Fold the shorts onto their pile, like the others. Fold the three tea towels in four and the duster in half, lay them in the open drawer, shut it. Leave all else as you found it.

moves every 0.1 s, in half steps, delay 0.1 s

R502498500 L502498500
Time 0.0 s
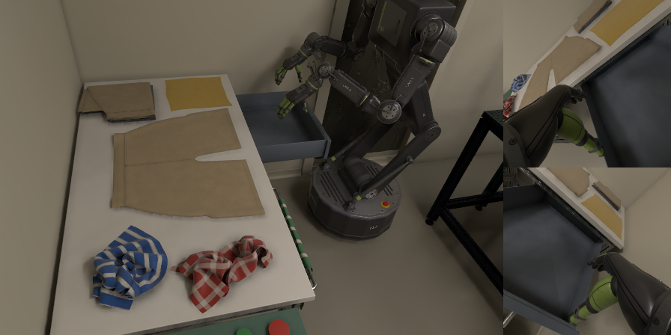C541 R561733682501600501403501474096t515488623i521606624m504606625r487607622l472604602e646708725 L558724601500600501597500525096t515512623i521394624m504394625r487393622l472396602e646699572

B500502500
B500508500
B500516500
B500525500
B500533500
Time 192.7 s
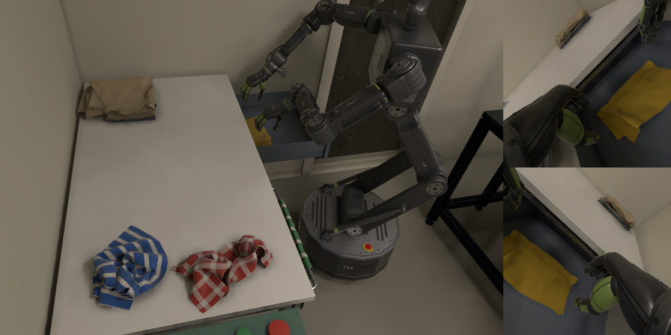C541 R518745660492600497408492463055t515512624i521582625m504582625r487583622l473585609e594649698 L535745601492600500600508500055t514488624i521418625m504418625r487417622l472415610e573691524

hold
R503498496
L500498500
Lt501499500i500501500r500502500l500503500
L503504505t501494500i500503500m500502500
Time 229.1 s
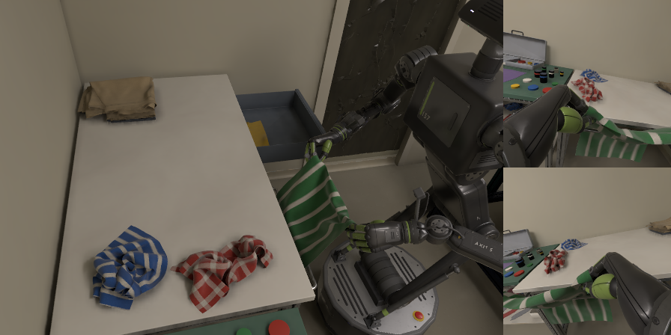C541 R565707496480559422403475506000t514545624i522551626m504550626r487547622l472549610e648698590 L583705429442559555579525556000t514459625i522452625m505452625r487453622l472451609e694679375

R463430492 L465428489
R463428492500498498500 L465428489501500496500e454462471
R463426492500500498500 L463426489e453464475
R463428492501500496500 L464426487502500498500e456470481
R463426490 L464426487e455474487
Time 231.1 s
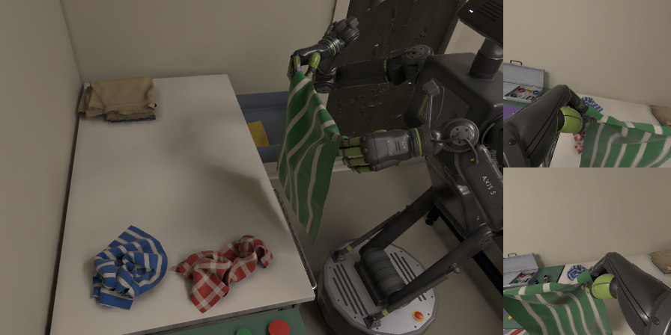C541 R541629491483562423402481506000t514545624i522551626m504550626r487547622l472549610e578667571 L559627421445562557580519556000t514458624i522452625m505452625r487453622l472451609e650648363

hold
R502498500500500500500 L502498500
hold
hold
R504496503
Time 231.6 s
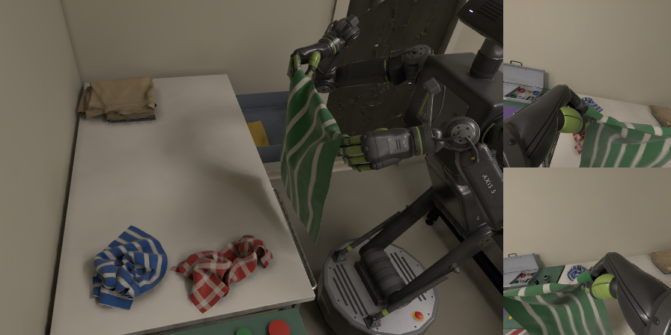C541 R541629490484562423402481506000t514545624i522551626m504550626r487547622l472549610e577666570 L559627421445562557580519556000t514458624i522452625m505452625r487453622l472451609e649648363

R503496505 L504498503
R503496505
L504496501
hold
hold
hold
L502498502
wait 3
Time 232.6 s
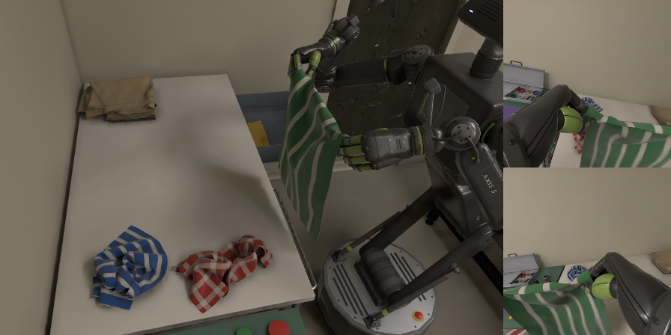C541 R541628491483562423402481506000t514545624i522551626m504550626r487547622l472549610e577666571 L560627421445562557580519556000t514458624i522452625m505452625r487453622l472451609e649648363

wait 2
B503495500
B508487499
B514477499
B520468498
B526460497
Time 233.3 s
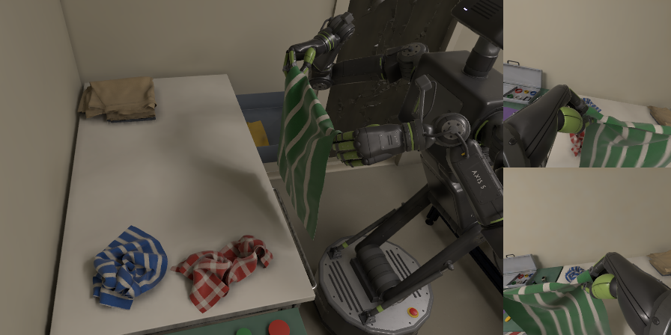C541 R534628498483562423402480506000t514545624i522551626m504550626r487547622l472549610e570666579 L552627428445561557580519556000t514458624i522452625m505452625r487453622l472451609e640648371

B530454497
B532449497
B533446497
B534446497
R506496501500500500500 B534447497
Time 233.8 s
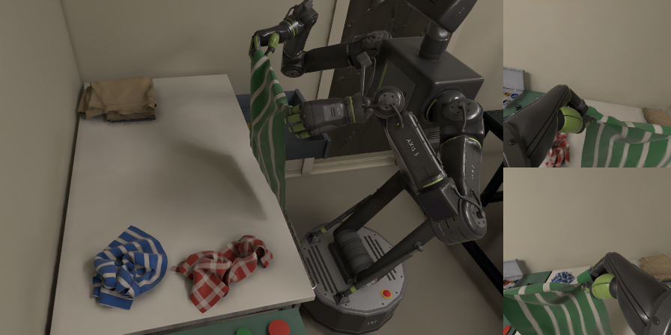C541 R511629520482562423402481507000t514545624i522551626m504550626r487547622l472549610e551666597 L529627450446562557581519555000t514458624i522452625m505452625r487453622l472451609e620648389

B531450497
B528454497
B525461498
B520469498
B514477499
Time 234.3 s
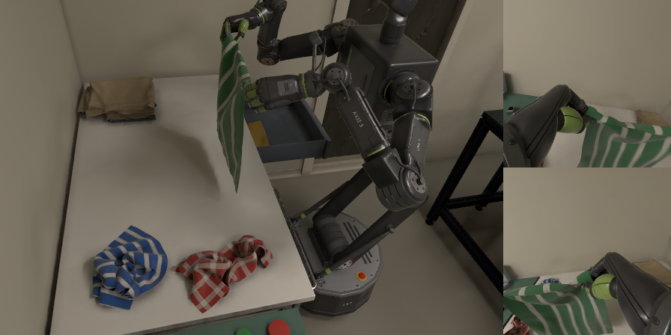C541 R489629542482562423402481508000t514545624i522551626m504550626r487547622l472549610e529666619 L506627473447562558582519554000t514458624i522452625m505452625r487453622l472451609e596648410

B508487499
hold
hold
hold
hold
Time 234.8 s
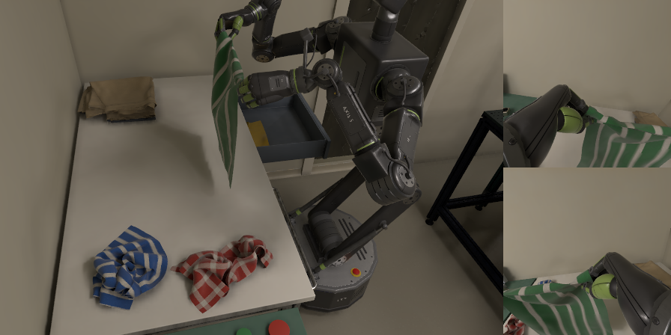C541 R487628545482562424402481508000t514545624i522551626m504550626r487547622l472549610e523666624 L503627475447562558582519554000t514458624i522452625m505452625r487453622l472451609e591648415

hold
hold
hold
hold
hold
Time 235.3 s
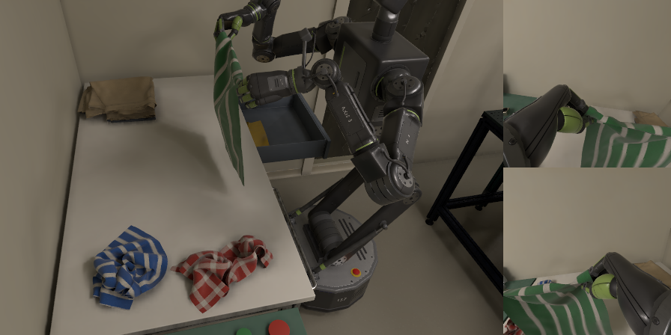C541 R486629546482562424402481508000t514545624i522551626m504550626r487547622l472549610e524666624 L502627476447562558582519554000t514458624i522452625m505452625r487453622l472451609e590648415

hold
hold
hold
hold
hold
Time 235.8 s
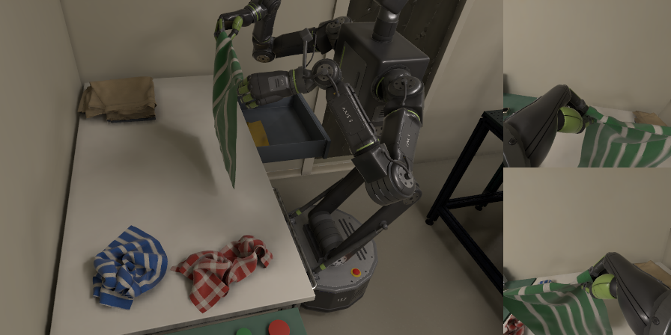C541 R486628545482562424402481508000t514546624i522551626m504550626r487547622l472549610e524666624 L502627476447562558582519554000t514458624i522452625m505452625r487453622l472451609e590648415

hold
hold
hold
hold
hold
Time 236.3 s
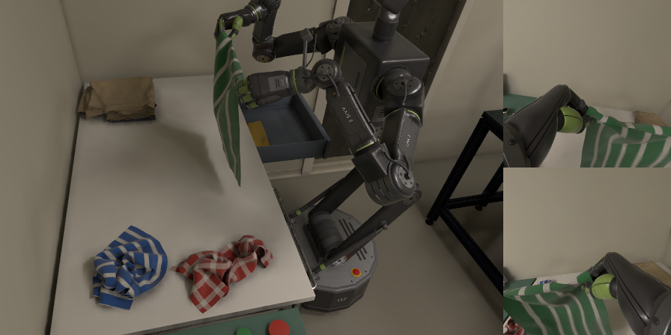C541 R486628545482562424402481508000t514546624i522551626m504550626r487547622l472549610e524666624 L502627476447562558582519554000t514458624i522452625m505452625r487453622l472451609e590648415

hold
hold
hold
hold
hold
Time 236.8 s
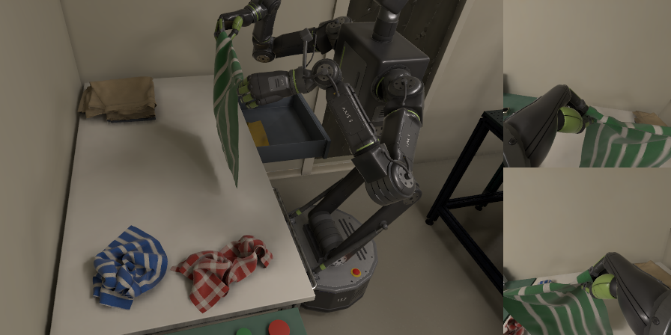C541 R486628545482562424402481508000t514546624i522551626m504550626r487547622l472549610e524666624 L502627476447562558582519554000t514458624i522452625m505452625r487453622l472451609e590648415

hold
hold
hold
hold
hold
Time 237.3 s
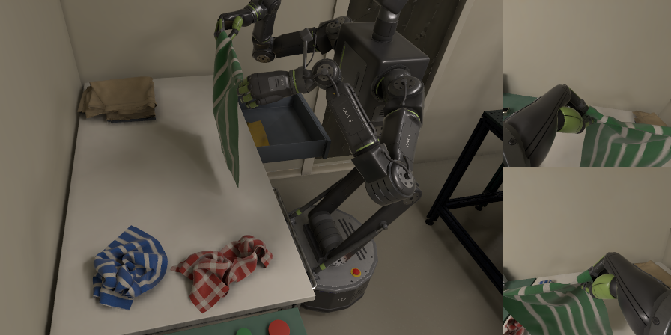C541 R486628545482562424402481508000t514546624i522551626m504550626r487547622l472549610e524666624 L502627476447562558582519554000t514458624i522452625m505452625r487453622l472451609e590648415

hold
hold
hold
hold
hold
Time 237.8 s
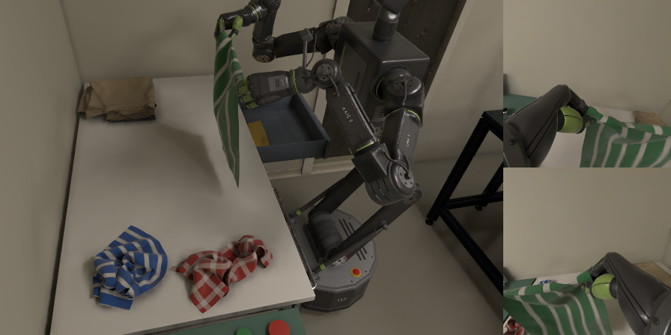C541 R486628545482562424402481508000t514546624i522551626m504550626r487547622l472549610e524666624 L502627476447562558582519554000t514458624i522452625m505452625r487453622l472451609e590648415

hold
hold
hold
hold
R502512502 L504512503
R502526502 L504526503500498500500
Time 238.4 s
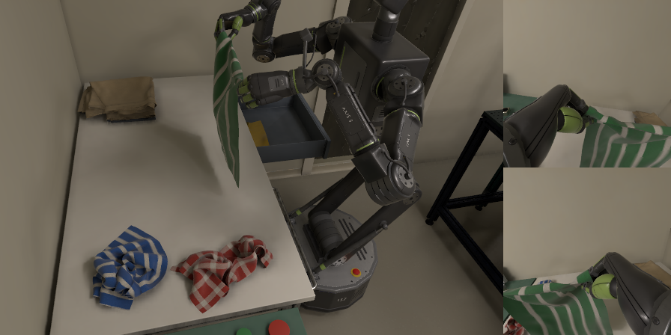C541 R486628545482562424402481508000t514546624i522551626m504550626r487547622l472549610e524666624 L502627476447562558582519554000t514458624i522452625m505452625r487453622l472451609e590648415

R500540502500498500500 L504542503
R499550504500496500500 L502552502500498500500
R497554504 L501554504500498500500
R496550501 L500550502500496500500
R490546497 L494546499
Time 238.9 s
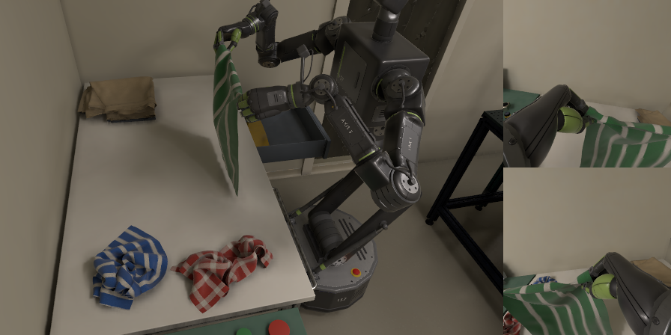C541 R485640546483562423402481506000t514546624i522551626m504550626r487547622l472549610e531675628 L503639476446562557581519556000t514458624i522452625m505452625r487453622l472451609e595653415

R481544495 L484544496
R471540492 L471540492
R461538490 L461538490
R455536487 L455538487
R453536487498500500500 L453536487
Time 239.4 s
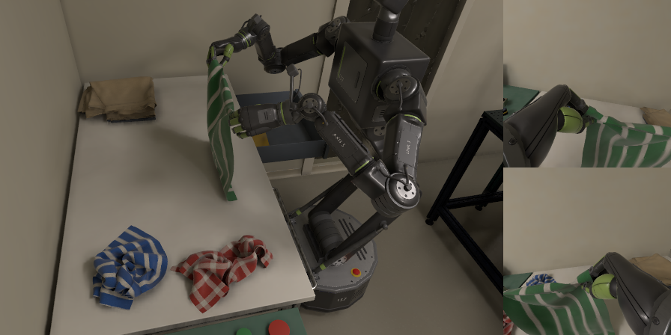C541 R478652544483562424402481506000t514546624i522551626m504550626r487547622l472549610e536681628 L496652474445562557580519557000t514458624i522452625m505452625r487453622l472451609e596660416

R453536487 L451536487
R455536489 L453536487e480514513
R457536488 L457536488
R461536490 L461536488
R463538490 L463538489
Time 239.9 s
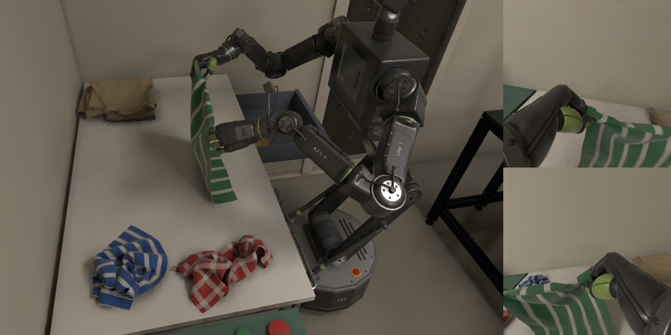C541 R465663540483562423402481506000t514546624i522551626m504550626r487547622l472549610e536684624 L483662471446562557580519556000t514458624i522452625m505452625r487453622l472451609e591664420

R463538490 L463538489
R463538490 L463540490
R463538490 L463540490
R463538490 L463538490
R461536488 L463536490
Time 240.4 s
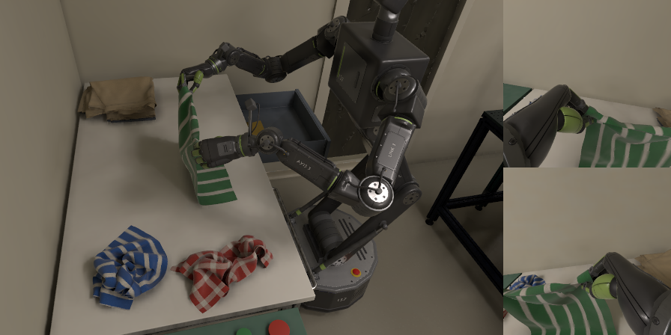C541 R454675537483562423402481506000t514546624i522551626m504550626r487547622l472549610e536686619 L472674467446562557580519557000t514458624i522452625m505452625r487453622l472451609e586669424

R461536488 L461534488
R461534490500500500500 L461534488
R459532490500500498500 L459532490500500498500
R457530490503500496500 L457530488501500496500
R457530488503500496500 L457530488501500496500
